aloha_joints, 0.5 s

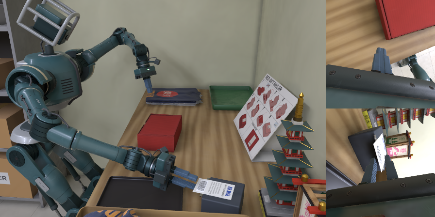R joints 77 50 -102 63 -23 -27 33, 731 -452 83, 97 -20 -17, 17 -3 98, 21. L joints 129 48 -120 115 105 -64 31, 456 169 182, 26 -17 -95, -50 -86 2, 0. Torso joints 316. Base. Camera 785 -1233 617, -17 92 -35, 98 18 -1
[2.246, 0.838, -2.096, 2.002, 1.827, -1.116, 0.534, 0.00, 1.341, 0.875, -1.781, 1.098, -0.405, -0.472, 0.572, 0.19, 0.316, 0.000, 0.000, 0.000]

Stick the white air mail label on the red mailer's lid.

[2.246, 0.838, -2.095, 2.001, 1.827, -1.116, 0.534, 0.00, 1.352, 0.831, -1.804, 1.019, -0.422, -0.439, 0.616, 0.17, 0.316, 0.000, 0.000, 0.000]
